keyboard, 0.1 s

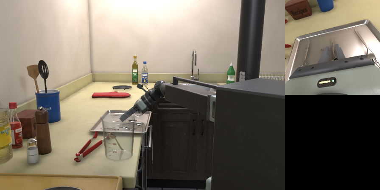R -102 382 1335, -78 62 7, 10 0 100, 26. Camera 410, 0 19 98, 100 0 0

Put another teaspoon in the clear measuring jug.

> f1
